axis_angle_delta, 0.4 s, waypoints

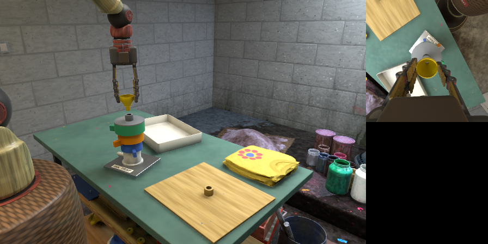R 519 21 284, 0 0 -100, -69 72 0, 50. Camera -223 -665 539, 81 48 -34, 51 -86 -1

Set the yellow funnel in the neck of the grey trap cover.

position: 0.1 -0.2 -0.1; rotation: 0.99 -0.09 -0.13 0.1; gripper: 4.8
